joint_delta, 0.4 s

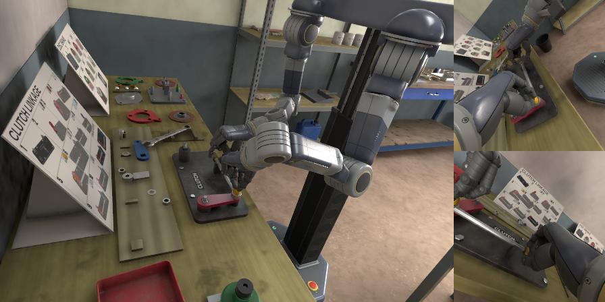R joints -9 -8 -40 99 -65 -54 69, 431 1 45, 52 -1 -85, 85 -2 52, 13, tips 15 27 125, 15 66 125, 6 43 74, -10 40 66, -21 39 59. L joints 34 28 -27 87 54 -109 -81, 434 184 71, 1 -2 -100, 2 100 -2, 0, tips 15 -41 123, 24 -55 126, 6 -53 122, -10 -41 60, -22 -41 54. Torso joints 660. Base. Camera 743 694 527, -38 -77 -51, -92 36 15

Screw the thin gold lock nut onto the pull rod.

R498496500493476507521493t500506499i500495499m500500500r500500500l499500500 L500497498489495507492501t501497500i499504499m500497503r500500500l500500500 B500500500
